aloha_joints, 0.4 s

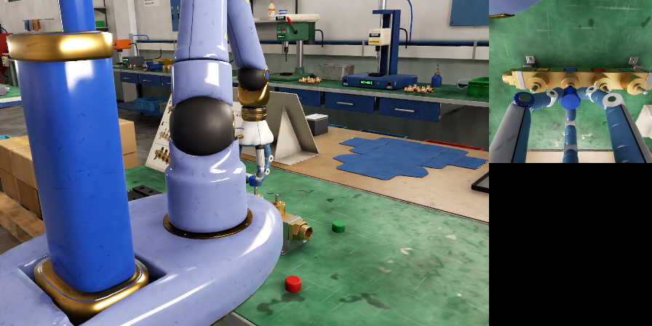R joints -44 17 -18 135 11 30 -43, 341 146 147, -1 0 -100, 50 87 0, 24, tips 0 -20 145, 16 10 146, -18 11 145. Torso joints 589. Base. Camera -403 -548 506, 68 67 -30, 69 -72 -3
[-0.766, 0.293, -0.317, 2.350, 0.189, 0.524, -0.749, 0.17, 0.000, -0.020, 0.145, 0.016, 0.010, 0.146, -0.018, 0.011, 0.145, 0.589, 0.000, 0.000, 0.000]

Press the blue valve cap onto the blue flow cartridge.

[-0.752, 0.320, -0.303, 2.353, 0.208, 0.495, -0.766, 0.07, 0.000, 0.007, 0.129, -0.019, -0.011, 0.117, 0.016, -0.010, 0.118, 0.589, 0.000, 0.000, 0.000]
